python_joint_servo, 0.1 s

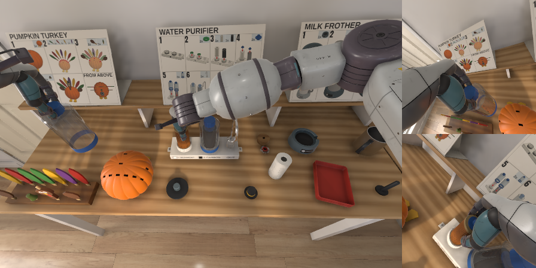R joints 126 22 -113 101 56 -65 91, 771 62 145, 0 0 -100, 100 2 0, 49, tips 22 22 153, 29 92 155, 5 90 154. L joints 149 66 -110 102 78 -70 48, 764 413 405, 1 0 -100, -99 -17 -1, 37, tips 22 -29 153, 30 -88 155, 5 -85 154. Torso joints 450. Camera 272 104 741, 60 -15 -79, -30 -95 -4
right.servo_j([2.199, 0.375, -1.968, 1.756, 0.977, -1.133, 1.589])
right.gripper.move(0.049)
right.move_thumb(0.022, 0.022, 0.153)
right.move_index(0.029, 0.092, 0.155)
right.move_middle(0.005, 0.090, 0.154)
left.servo_j([2.595, 1.154, -1.921, 1.785, 1.358, -1.228, 0.831])
left.gripper.move(0.037)
left.move_thumb(0.022, -0.029, 0.153)
left.move_index(0.030, -0.088, 0.155)
left.move_middle(0.005, -0.085, 0.154)
torso.move(0.450)

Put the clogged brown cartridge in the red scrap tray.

right.servo_j([2.209, 0.380, -1.959, 1.762, 0.987, -1.141, 1.582])
right.gripper.move(0.034)
right.move_thumb(0.023, 0.047, 0.148)
right.move_index(0.029, 0.075, 0.151)
right.move_middle(0.006, 0.081, 0.152)
left.servo_j([2.596, 1.155, -1.920, 1.786, 1.359, -1.230, 0.831])
left.gripper.move(0.022)
left.move_thumb(0.025, -0.059, 0.144)
left.move_index(0.029, -0.065, 0.148)
left.move_middle(0.006, -0.078, 0.152)
